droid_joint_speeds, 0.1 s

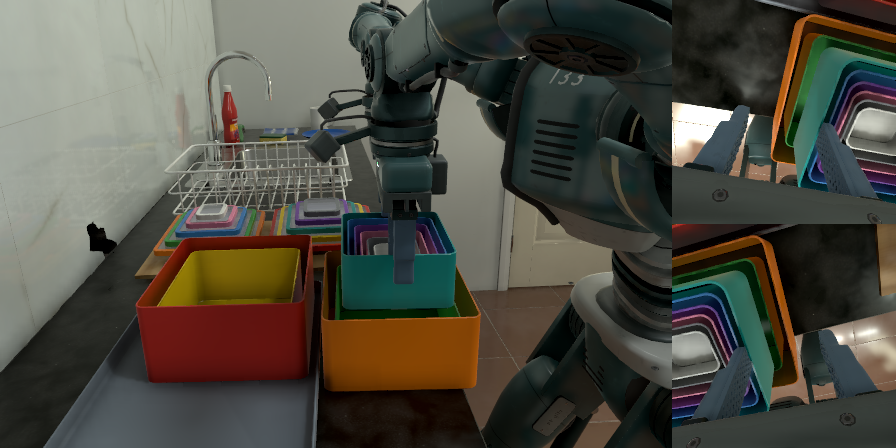R joints 113 37 -97 130 -72 82 94, 303 -96 175, 1 2 -100, -4 -100 -2, 59. L joints 123 40 -108 131 -68 76 82, 312 120 175, 0 -2 -100, -4 -100 2, 59. Torso joints 395. Base. Camera 390 679 415, -1 -94 -33, -100 3 -3

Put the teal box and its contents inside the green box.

[-0.30, -0.04, -0.29, 0.10, -0.51, -0.24, 0.13, 0.47, -0.24, -0.11, -0.36, 0.10, -0.48, -0.36, 0.17, 0.48, 0.004, 0.000, 0.000, 0.00]
